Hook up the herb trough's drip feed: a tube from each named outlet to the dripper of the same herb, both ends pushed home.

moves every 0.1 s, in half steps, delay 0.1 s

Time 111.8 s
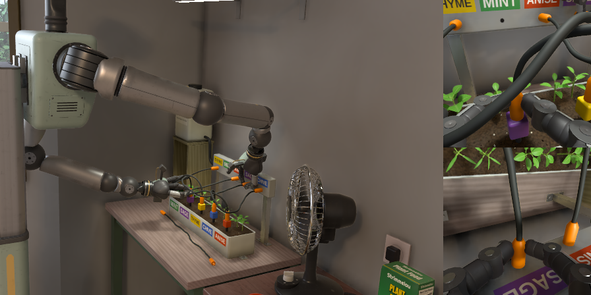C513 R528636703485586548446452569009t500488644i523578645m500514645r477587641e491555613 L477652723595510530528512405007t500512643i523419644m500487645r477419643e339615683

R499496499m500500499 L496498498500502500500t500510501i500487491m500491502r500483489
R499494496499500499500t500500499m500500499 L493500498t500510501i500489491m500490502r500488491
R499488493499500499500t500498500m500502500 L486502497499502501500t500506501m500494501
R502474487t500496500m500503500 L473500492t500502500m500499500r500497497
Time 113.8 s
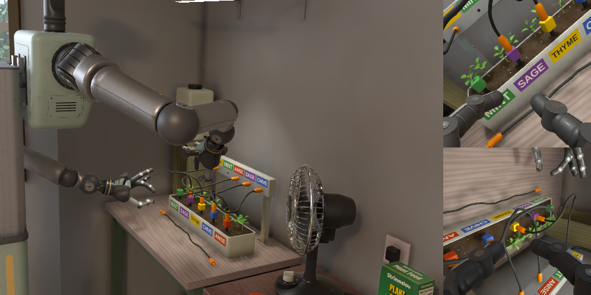C513 R485616654472574562461432563025t500478645i523596635m500520646r477602629e477554543 L442656714594523527506565424026t500523644i523398629m500479647r477400631e306604686

R451558431481498482500 L488508508533506516500
R464574443480498481500 L490508509532506514500
R474586454480500481500 L491508511533506516500
R486596464480502478500 L491508511533506516500
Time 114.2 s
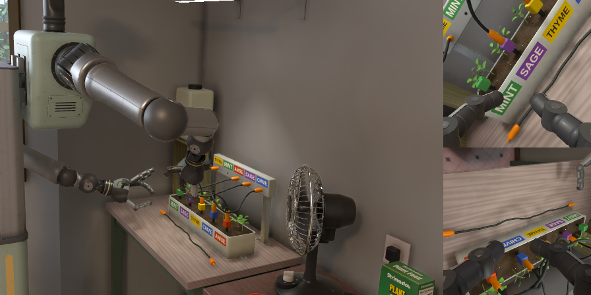C513 R476630640482584550452448571025t500478645i523595635m500520646r477602629e471550534 L440658715592528529493582443026t500523644i523398629m500479647r477400631e305604689

R497600476481504477500 L491506511533506516500
R509600486481508477500 L491508511533506516500
R524594497481510477500 L492508512533506516500
R546578512483512478500 L492506512533506516500
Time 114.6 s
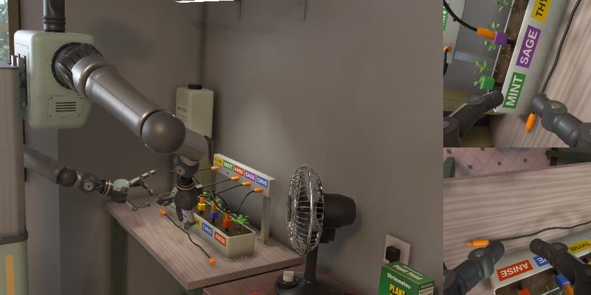C513 R477652635498592539448466579025t500478645i523595635m500520646r477602629e470559537 L438660718590531532481592466026t500523644i523398629m500479647r477400631e305604691

R561568525485514478500 L494506514533506516500
R571550536488514481500 L494506514532504514500
R569538540489512483500e520540563 L494508514533504516500
R554524532492510486500e516526550 L494508514533504516500
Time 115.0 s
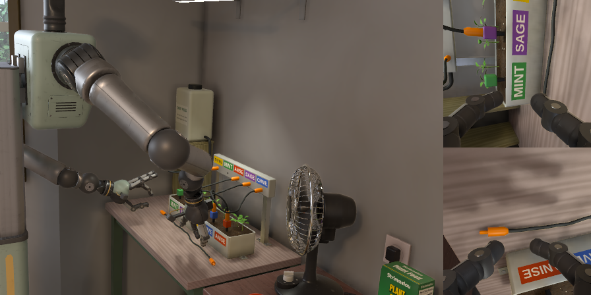C513 R492666641515595528453482586025t500478645i523595635m500520646r477602630e472571548 L437661721587533537468594491026t500523644i523398629m500479647r477400631e306605693

R536516521495508488500 L494506514533504516500
R514506509 L494506514533504516500
L495506515532504517500
L498506515532504517500
